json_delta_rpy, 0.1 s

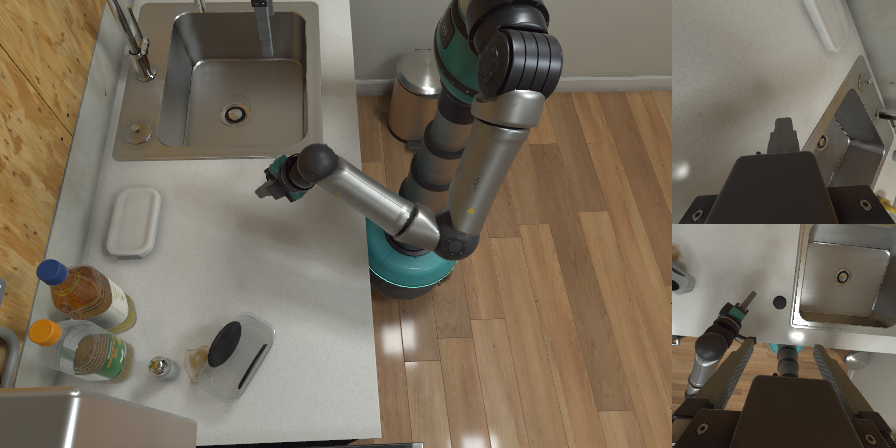R 396 63 421, 0 0 -100, 0 -100 0, 80. L 438 180 97, 52 -24 -82, 62 -56 55, 0. Camera 323 687 984, -4 -43 -90, -100 4 2

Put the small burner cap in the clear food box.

{"left": {"position": {"x": -4.4, "y": -19.4, "z": -8.8}, "rotation": {"roll": -3.4, "pitch": -1.6, "yaw": -1.2}}}
